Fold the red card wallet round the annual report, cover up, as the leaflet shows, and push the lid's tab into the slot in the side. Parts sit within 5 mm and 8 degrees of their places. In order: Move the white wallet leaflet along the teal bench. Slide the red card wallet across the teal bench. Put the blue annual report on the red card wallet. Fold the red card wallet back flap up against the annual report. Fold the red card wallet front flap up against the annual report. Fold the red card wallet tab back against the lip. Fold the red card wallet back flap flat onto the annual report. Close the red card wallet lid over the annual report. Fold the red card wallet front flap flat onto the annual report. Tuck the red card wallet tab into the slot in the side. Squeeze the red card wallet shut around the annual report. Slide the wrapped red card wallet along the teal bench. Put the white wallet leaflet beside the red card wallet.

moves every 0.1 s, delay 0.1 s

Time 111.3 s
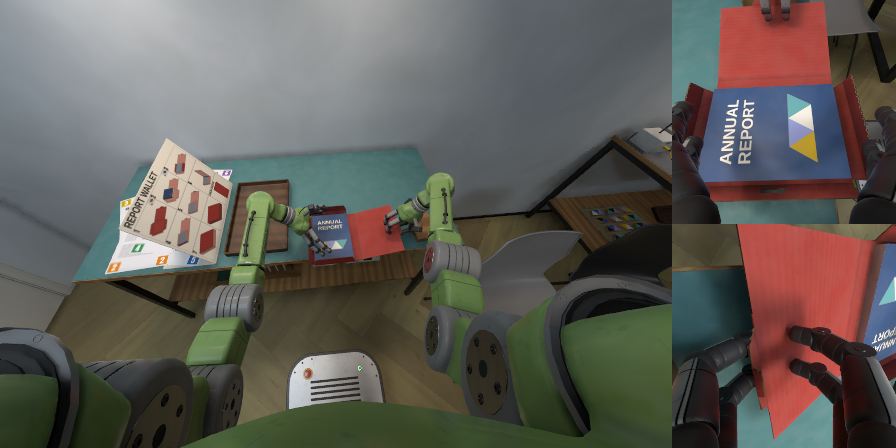C555 R554686374456590497411456493022t519478645i518516644m482517644r482483644e562614302 L490672363575565510507508401126t519592634i518408635m482408635r482592635e447623281 E495555

Rt500492501i500509501m500508501r500491501 L496507484506501494500i500493495
Rt500500499i500501500m500501500r500499500 L498519494
Rt500503499 L499516499
hold
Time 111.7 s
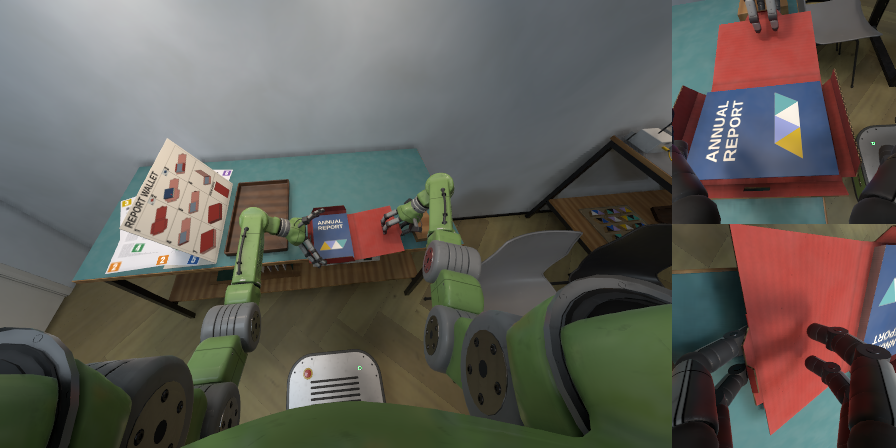C555 R554686374456590497410456493045t519469647i518529647m482529647r482471647e562614303 L488676358579559514507514401126t519601627i518399629m482400630r482601629e446628273 E495555

Rt500503500
hold
hold
hold
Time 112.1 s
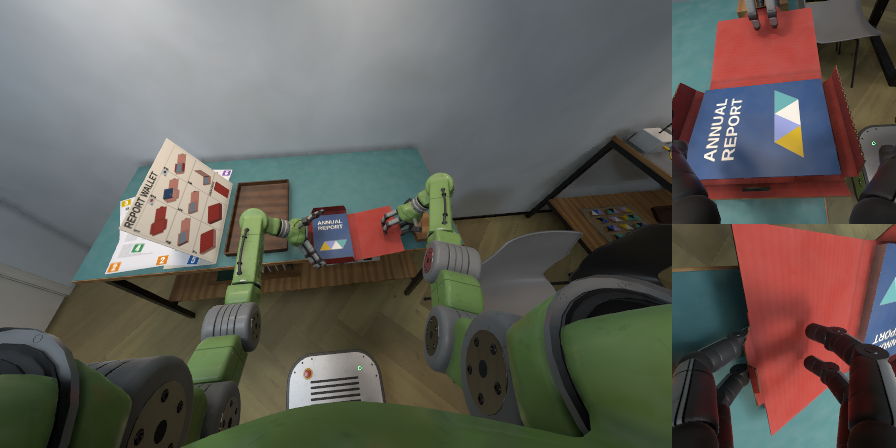C555 R554686374456590497410456493041t519472647i518528647m482528647r482472647e562614302 L488677358579559514507514401126t519601627i518399629m482400630r482601629e446628273 E495555

L500500499
R499499498
R499499498
hold
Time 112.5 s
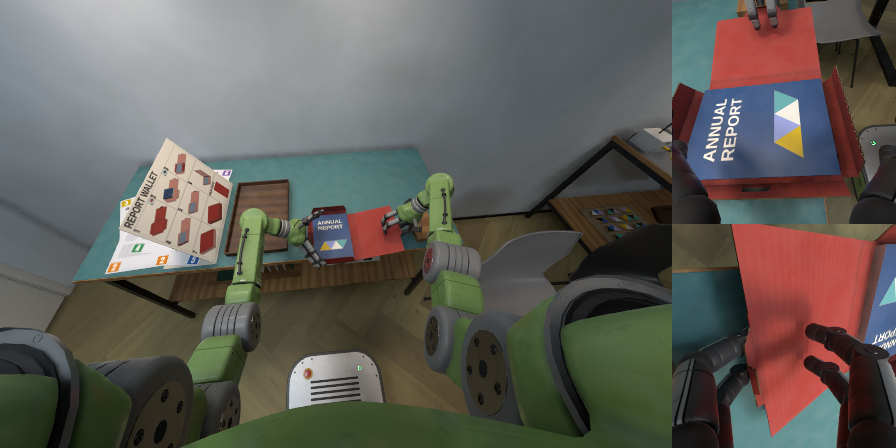C555 R554686373456590497410456493040t519472647i518528647m482528647r482472647e562614302 L488677358579560514507514401126t519601627i518399629m482400630r482601629e446628272 E495555

hold
L499499508
L499500517
L499500519
L499501517
